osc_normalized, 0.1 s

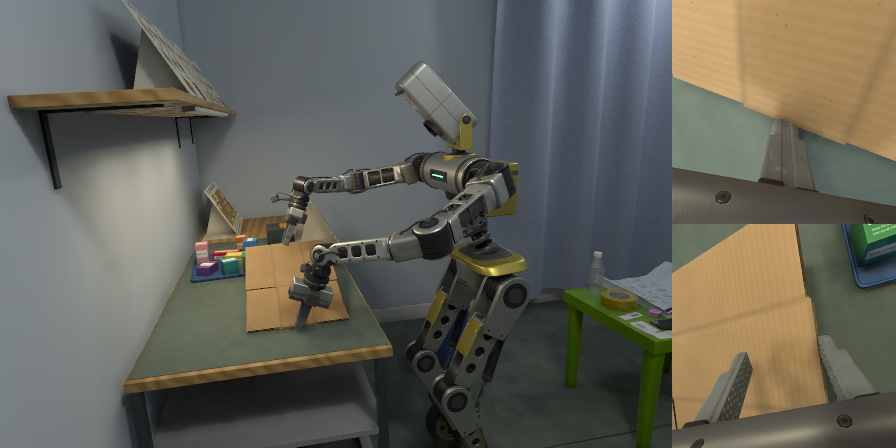R 588 -223 141, 42 17 -89, 0 -98 -19, 62. L 610 183 15, 39 -6 -92, -92 6 -40, 0. Base. Camera 733 1296 556, -21 -95 -23, -97 23 -6

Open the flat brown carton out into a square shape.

[0.009, 0.132, 0.081, -0.004, -0.004, -0.001, -0.02, 0.010, 0.007, 0.007, -0.137, 0.008, -0.062, 1.00, 0.000, 0.000, 0.000]
